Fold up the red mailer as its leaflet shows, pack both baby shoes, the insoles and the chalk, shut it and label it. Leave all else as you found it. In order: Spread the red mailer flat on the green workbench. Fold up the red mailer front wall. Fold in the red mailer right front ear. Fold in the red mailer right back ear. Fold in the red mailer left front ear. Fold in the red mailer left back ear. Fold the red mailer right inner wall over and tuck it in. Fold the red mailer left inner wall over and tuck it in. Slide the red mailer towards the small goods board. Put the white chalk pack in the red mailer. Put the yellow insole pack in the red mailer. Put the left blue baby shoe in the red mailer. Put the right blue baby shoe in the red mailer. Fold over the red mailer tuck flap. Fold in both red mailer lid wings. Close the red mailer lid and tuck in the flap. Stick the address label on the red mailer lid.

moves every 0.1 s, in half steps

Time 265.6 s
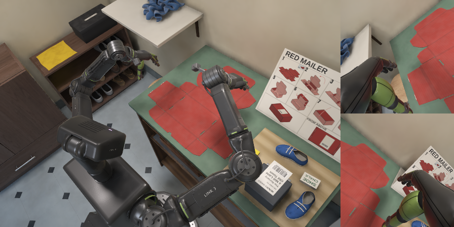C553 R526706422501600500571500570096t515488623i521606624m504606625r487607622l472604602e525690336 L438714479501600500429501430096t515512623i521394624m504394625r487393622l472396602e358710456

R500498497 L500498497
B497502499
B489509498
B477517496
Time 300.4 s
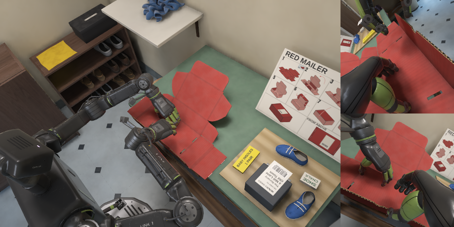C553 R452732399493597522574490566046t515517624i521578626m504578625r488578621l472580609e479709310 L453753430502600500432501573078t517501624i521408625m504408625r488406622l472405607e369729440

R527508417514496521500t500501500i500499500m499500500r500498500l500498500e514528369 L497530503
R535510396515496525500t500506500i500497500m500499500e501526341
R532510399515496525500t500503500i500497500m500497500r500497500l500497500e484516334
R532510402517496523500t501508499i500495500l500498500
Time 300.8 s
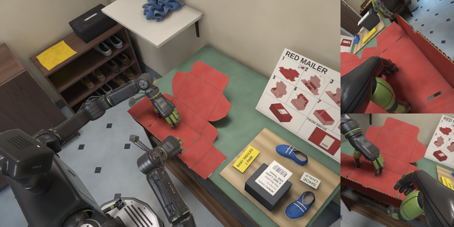C553 R458734379477592533574494567040t515520624i521575626m504577625r488576621l472578609e479714278 L453753430502600499432502573078t517501624i521408625m504408625r488406622l472405607e369729440

R531512404515496525500t500501500i500498500m500497500r500497500l500498500
R530518414518498525500t500504500i500497500m500499500
R529530429518500522500t499497500i500501500m500499500
R524550465518502516500t500498500i500501500m500499500
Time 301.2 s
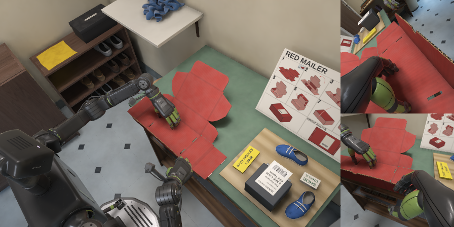C553 R464738360461581544573498568034t515523624i521572626m504574625r488573621l472576609e465712246 L453753430502600500432502573078t517501624i521408625m504408625r488406622l472405607e369729440

R518562501516504509500i500501500
R519550523509506502500
R527526533501510499500
R529508537496510496500
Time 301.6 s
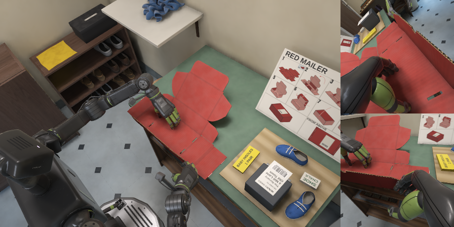C553 R468748363460576552576496565037t515521624i521573626m504573625r488573621l472576609e465714246 L453753430502600499432502573078t516501624i521408625m504408625r488406622l472405607e369729440

R527498538490512493500t500499500i500501500m500501500r500501500l500501500
R518490543483514489500i500502500
R508486545477516484500t500498500i500504500m500502500r500502500l500502500
R501486547474516484500t500498500
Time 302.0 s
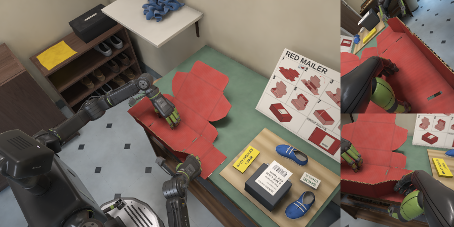C553 R473747371472584546582497557038t515520624i521573625m504574625r488574621l472577609e472719259 L453753430502600500432502573078t517501624i521408625m504408625r488406622l472405607e369729440

R495486547474516484500t500497500i500505500m500502500r500502500l500502500e539500603
R485486546472514486500
R475486545471514487500
R469488545470508489500
